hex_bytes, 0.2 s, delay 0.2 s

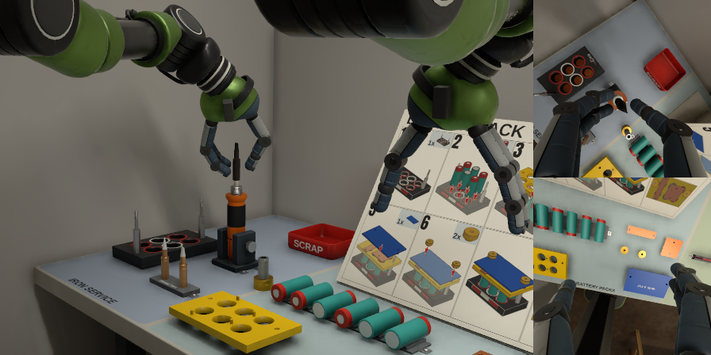R 193 176 724, 2 100 4, 87 0 -50, 126, tips 0 -75 146, 12 74 147, -12 74 147. L -45 202 1127, 10 92 38, 99 -10 -1, 22, tips 0 20 146, 12 -19 147, -12 -19 146. Base. Camera 1178, 0 20 98, 100 -1 0

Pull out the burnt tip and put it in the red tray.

800800800800800800000800800800800800800800800800800800800800800800E318007C47FF8008457FF800832800800800800
